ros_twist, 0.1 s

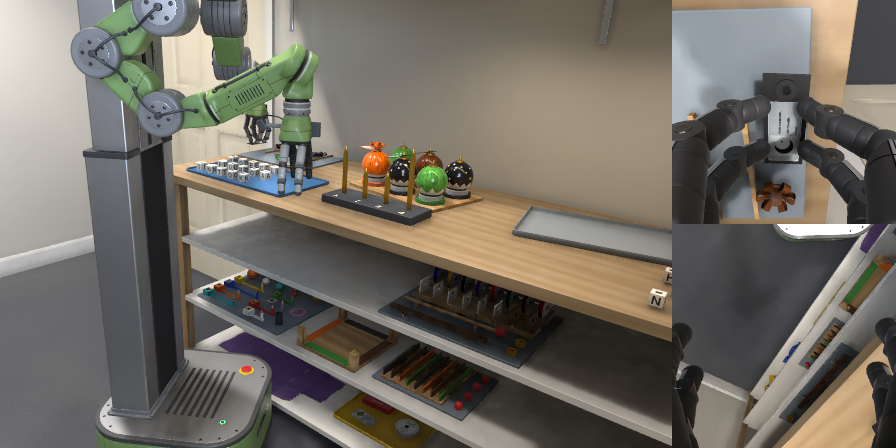R 349 -168 154, 0 0 -100, 0 100 0, 126, tips 18 -74 147, 18 74 147, -18 74 147, -18 -74 147. L 24 772 60, 1 0 -100, -82 57 0, 18, tips 18 16 146, 18 -17 146, -18 -18 146, -18 19 146. Base. Camera 564 -1373 478, -9 94 -33, 99 11 4

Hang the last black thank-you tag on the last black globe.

right_twist: {linear: {x: 0.000, y: 0.000, z: 0.000}, angular: {x: 0.00, y: 0.00, z: 0.00}}
right_gripper: {position: 0.126}
right_thumb: {thumb_x: 0.000, thumb_y: 0.000, thumb_z: 0.000}
right_index: {index_x: 0.000, index_y: 0.000, index_z: 0.000}
right_middle: {middle_x: 0.000, middle_y: 0.000, middle_z: 0.000}
right_ring: {ring_x: 0.000, ring_y: 0.000, ring_z: 0.000}
left_twist: {linear: {x: 0.000, y: -0.003, z: 0.005}, angular: {x: 0.00, y: 0.00, z: 0.00}}
left_gripper: {position: 0.003}
left_thumb: {thumb_x: 0.000, thumb_y: 0.000, thumb_z: 0.000}
left_index: {index_x: 0.000, index_y: 0.000, index_z: 0.000}
left_middle: {middle_x: 0.000, middle_y: 0.000, middle_z: 0.000}
left_ring: {ring_x: 0.000, ring_y: 0.000, ring_z: 0.000}
cmd_vel: {linear: {x: 0.000, y: 0.000}, angular: {z: 0.00}}
